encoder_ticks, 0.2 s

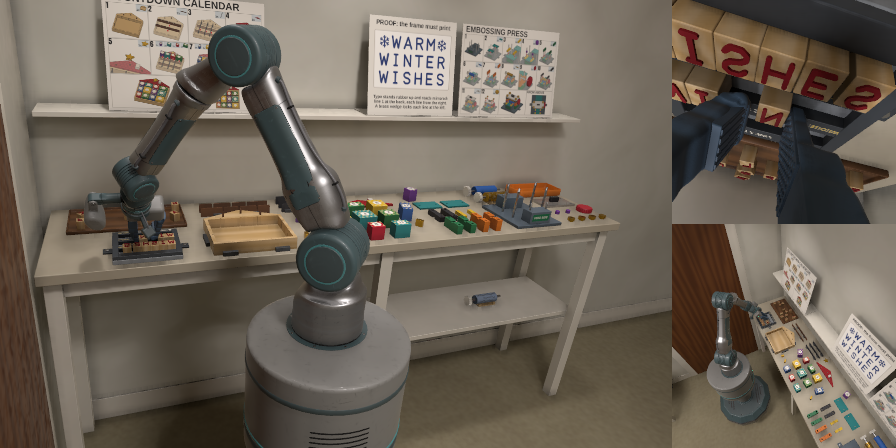R joints -62 24 120 -71 30 113, 389 433 41, 59 12 -80, -19 98 0, 26. Torso joints 39. Base. Camera -867 212 609, 90 -21 -38, -19 -98 9
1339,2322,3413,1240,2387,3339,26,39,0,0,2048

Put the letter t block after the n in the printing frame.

1340,2322,3410,1246,2387,3331,34,39,0,0,2048
